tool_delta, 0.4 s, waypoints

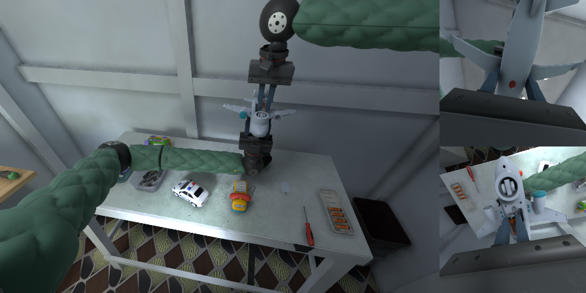R 132 245 488, -1 100 3, -99 -1 17, 13. L 123 287 487, 0 -100 0, -99 0 16, 51. Base. Head 9 39. Camera 684, 0 64 77, 100 0 0

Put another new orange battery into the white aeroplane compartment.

R500500499500500499515 L500500501500500500490 B500500500
